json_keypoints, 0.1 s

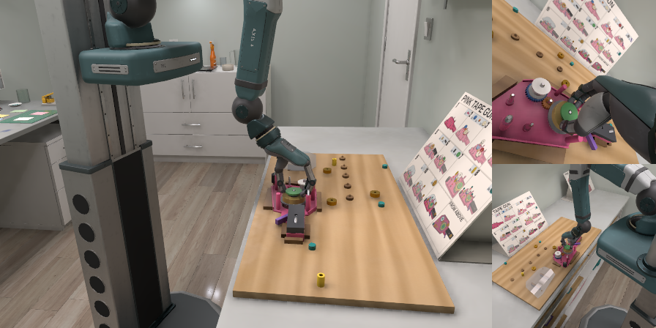R 466 45 63, 0 0 -100, 100 7 0, 36, tips 15 20 124, 24 71 125, 7 71 125. Base. Camera 771 -843 493, -41 84 -36, 90 43 -3
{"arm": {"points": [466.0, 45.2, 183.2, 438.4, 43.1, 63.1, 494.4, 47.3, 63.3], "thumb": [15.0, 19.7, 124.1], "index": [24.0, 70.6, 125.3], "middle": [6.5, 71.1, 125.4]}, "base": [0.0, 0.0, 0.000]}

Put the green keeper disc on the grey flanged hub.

{"arm": {"points": [466.1, 44.9, 183.2, 435.8, 42.8, 63.1, 497.0, 47.5, 63.3], "thumb": [15.0, 16.7, 124.1], "index": [24.0, 74.6, 125.3], "middle": [6.5, 75.1, 125.4]}, "base": [-0.1, 0.0, 0.000]}
